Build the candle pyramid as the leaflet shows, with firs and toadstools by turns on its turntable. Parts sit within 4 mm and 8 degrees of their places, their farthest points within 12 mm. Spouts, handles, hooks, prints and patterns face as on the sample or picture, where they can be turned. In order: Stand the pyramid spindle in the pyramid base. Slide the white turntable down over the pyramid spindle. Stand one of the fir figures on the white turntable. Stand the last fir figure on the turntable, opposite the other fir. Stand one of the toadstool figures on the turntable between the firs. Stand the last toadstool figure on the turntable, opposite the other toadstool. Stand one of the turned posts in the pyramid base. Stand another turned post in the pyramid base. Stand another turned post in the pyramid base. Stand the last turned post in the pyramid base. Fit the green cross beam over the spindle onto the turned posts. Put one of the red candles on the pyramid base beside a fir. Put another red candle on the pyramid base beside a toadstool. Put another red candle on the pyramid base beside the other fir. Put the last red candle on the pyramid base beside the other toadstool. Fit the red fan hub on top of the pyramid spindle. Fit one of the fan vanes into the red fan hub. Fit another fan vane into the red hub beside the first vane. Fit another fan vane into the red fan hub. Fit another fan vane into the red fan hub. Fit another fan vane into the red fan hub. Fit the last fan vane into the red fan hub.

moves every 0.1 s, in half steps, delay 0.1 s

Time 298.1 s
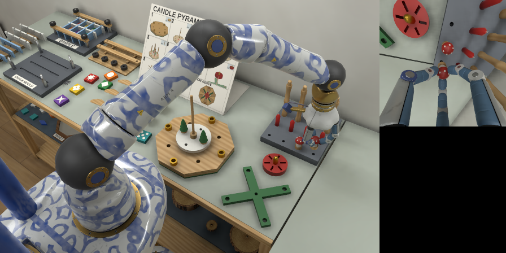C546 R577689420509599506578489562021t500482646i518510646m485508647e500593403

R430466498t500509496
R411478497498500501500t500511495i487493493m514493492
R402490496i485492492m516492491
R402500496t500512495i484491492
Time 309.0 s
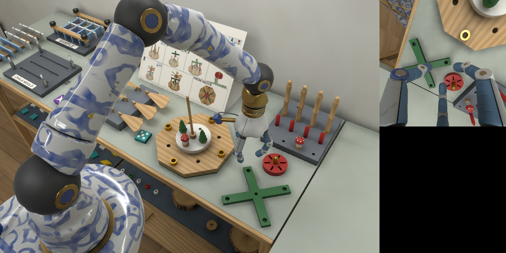C546 R525688410493599492559511580049t500467646i529516646m472516646e470574397

hold
B502500500
B508500500
B516500500
B525500500
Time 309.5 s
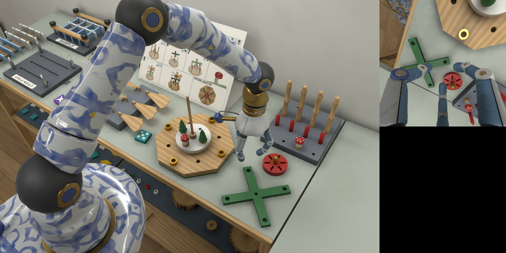C546 R527687411494599492559510580049t500467646i529516646m472516646e471574398

B531501500
B535501500
R500500500 B537501500
B538500500
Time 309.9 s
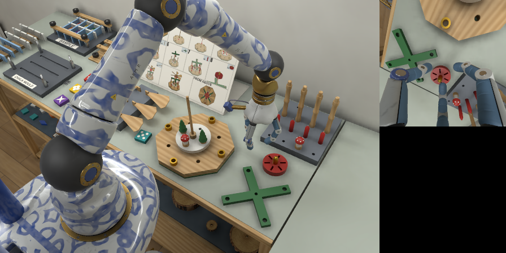C546 R535688423493599492559511580049t500467646i529516646m472516646e478574408

B536500500
B532501500
B526501500
B518500500
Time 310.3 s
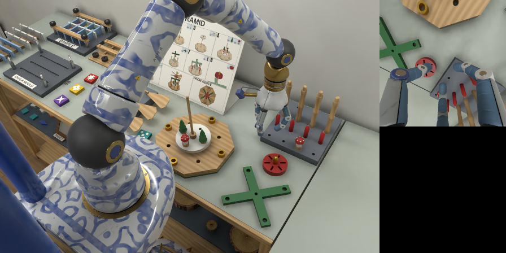C546 R544688435493599492559511580049t500467646i529516646m472516646e487574421

B509500500
hold
hold
hold
